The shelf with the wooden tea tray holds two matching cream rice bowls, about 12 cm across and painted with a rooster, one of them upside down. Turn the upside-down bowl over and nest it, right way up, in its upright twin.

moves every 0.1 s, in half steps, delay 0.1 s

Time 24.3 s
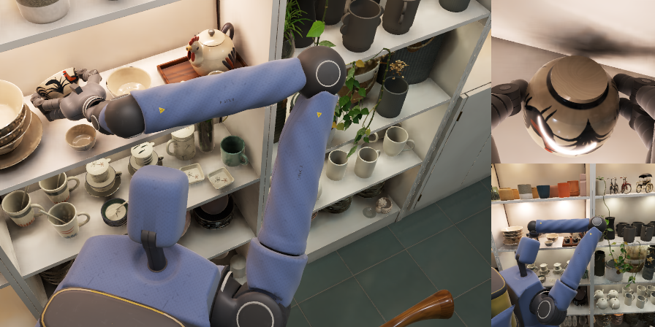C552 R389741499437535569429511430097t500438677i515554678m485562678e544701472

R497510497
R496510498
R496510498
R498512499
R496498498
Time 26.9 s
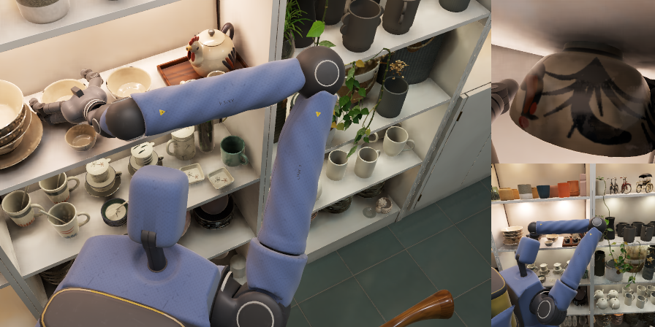C552 R389743499437535570429510431124t500426677i515572678m485573678e544702472

R501492487487512501500
R505488485482518501500e485450450
R507486479479522502500e486430424
R506484476479522504500e486426413
R505486478477522503500e487436420
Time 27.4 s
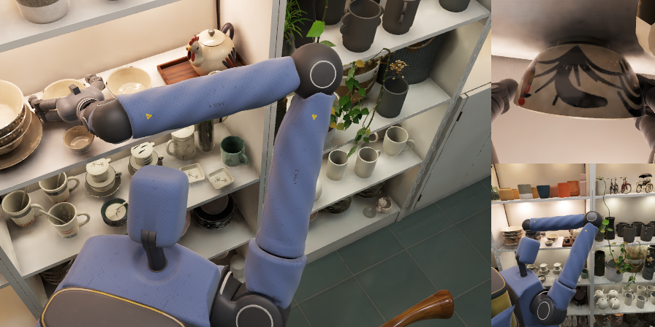C552 R392741495447545572419498442123t500426677i515570679m485573678e540688458

R505490483479520502500i500503499e484456443
R503492488485514500500
R501494494489510500500
R499496497
hold
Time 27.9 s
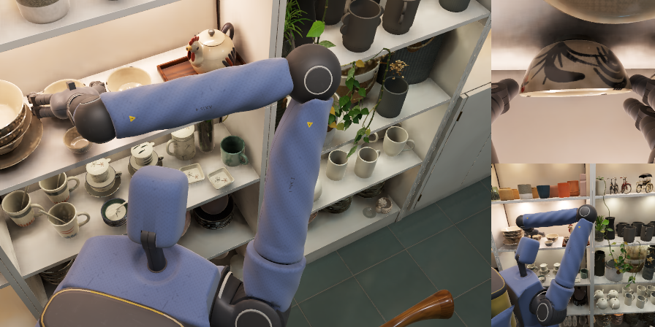C552 R393739493455553571413490452125t500426677i515573678m485573678e536682450

hold
Rt500509500i500491500m500491500
Rt500513500i500487500m500488500
Ri500487500m500488500
Rt500506500i500499500m500488500
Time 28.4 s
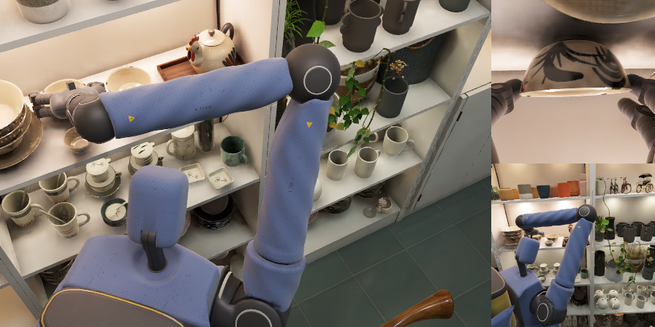C552 R393739492455553572413490452106t500435677i515564678m485562678e536682449

Rt500498501i500496501m500498501
Rt500508501i500488501m500493501
Rt500518500i500479500m500487500
Rt500523500i500479500m500485499
Rt500525499i500472499m500483498
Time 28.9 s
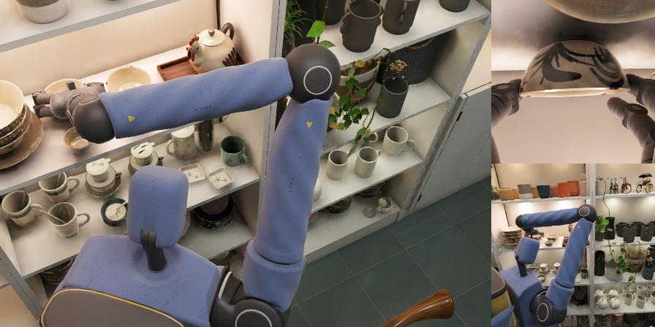C552 R393739492455553572413490452095t500438677i515564678m485547678e536682449

Rt500527498i500469498m500487498
Rt500527497i500466497m500490498
Rt500525497i500468498m500496499
R497498497t500520498i500470498m500501500
Rt500515499i500472499m500506501
